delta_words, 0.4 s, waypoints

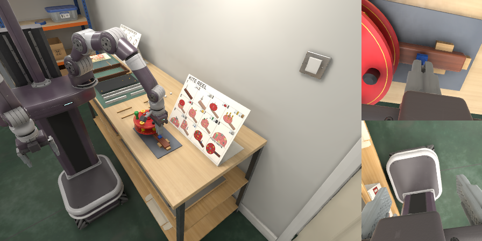R -581 656 545, 0 100 0, -80 0 -60, 94. L -106 684 744, 0 100 0, 59 0 -81, 4. Base. Camera 755, 0 64 77, 100 0 0

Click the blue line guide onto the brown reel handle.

R right 0 L down 1 tipaway 0 open 12
